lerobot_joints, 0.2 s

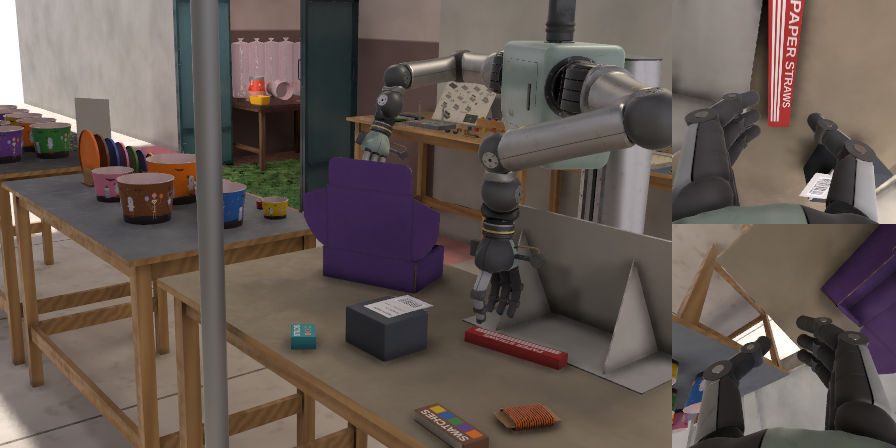R joints 95 89 -101 130 -60 -5 36, 445 -337 172, 36 25 -90, -10 97 24, 29, tips 0 -24 145, 23 23 147, 0 23 147, -23 23 147. L joints 95 87 -117 135 -73 -19 -2, 307 388 73, 4 4 -100, 74 67 5, 55, tips 0 37 145, 23 -36 147, 0 -36 146, -23 -36 147. Torso joints 781. Base. Camera 796 1792 625, -13 -96 -25, -99 13 1
{"right_j1.pos": 95.4, "right_j2.pos": 89.3, "right_j3.pos": -100.7, "right_j4.pos": 130.3, "right_j5.pos": -59.9, "right_j6.pos": -5.4, "right_j7.pos": 35.9, "right_grip.pos": 23, "right_thumb_x.pos": 0.0, "right_thumb_y.pos": -23.9, "right_thumb_z.pos": 144.6, "right_index_x.pos": 23.0, "right_index_y.pos": 22.8, "right_index_z.pos": 146.6, "right_middle_x.pos": 0.0, "right_middle_y.pos": 23.1, "right_middle_z.pos": 146.5, "right_ring_x.pos": -23.0, "right_ring_y.pos": 22.9, "right_ring_z.pos": 146.8, "left_j1.pos": 95.0, "left_j2.pos": 86.9, "left_j3.pos": -117.5, "left_j4.pos": 135.2, "left_j5.pos": -73.5, "left_j6.pos": -18.6, "left_j7.pos": -1.9, "left_grip.pos": 44, "left_thumb_x.pos": 0.0, "left_thumb_y.pos": 37.2, "left_thumb_z.pos": 144.8, "left_index_x.pos": 23.0, "left_index_y.pos": -35.9, "left_index_z.pos": 146.7, "left_middle_x.pos": 0.0, "left_middle_y.pos": -35.8, "left_middle_z.pos": 146.4, "left_ring_x.pos": -23.0, "left_ring_y.pos": -35.9, "left_ring_z.pos": 146.6, "t1.pos": 781.5, "forward.pos": 0.0, "left.pos": 0.0, "turn_left.pos": 0.0}

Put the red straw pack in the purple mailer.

{"right_j1.pos": 95.4, "right_j2.pos": 89.3, "right_j3.pos": -100.7, "right_j4.pos": 130.4, "right_j5.pos": -59.9, "right_j6.pos": -5.4, "right_j7.pos": 35.9, "right_grip.pos": 23, "right_thumb_x.pos": 0.0, "right_thumb_y.pos": -23.6, "right_thumb_z.pos": 144.5, "right_index_x.pos": 23.0, "right_index_y.pos": 23.6, "right_index_z.pos": 146.0, "right_middle_x.pos": 0.0, "right_middle_y.pos": 23.2, "right_middle_z.pos": 146.5, "right_ring_x.pos": -23.0, "right_ring_y.pos": 22.5, "right_ring_z.pos": 146.4, "left_j1.pos": 94.0, "left_j2.pos": 86.4, "left_j3.pos": -118.0, "left_j4.pos": 134.5, "left_j5.pos": -72.0, "left_j6.pos": -19.5, "left_j7.pos": -2.4, "left_grip.pos": 44, "left_thumb_x.pos": 0.0, "left_thumb_y.pos": 37.1, "left_thumb_z.pos": 144.9, "left_index_x.pos": 23.0, "left_index_y.pos": -36.1, "left_index_z.pos": 146.7, "left_middle_x.pos": 0.0, "left_middle_y.pos": -36.1, "left_middle_z.pos": 146.4, "left_ring_x.pos": -23.0, "left_ring_y.pos": -36.2, "left_ring_z.pos": 146.6, "t1.pos": 781.4, "forward.pos": 0.0, "left.pos": 0.1, "turn_left.pos": 0.0}
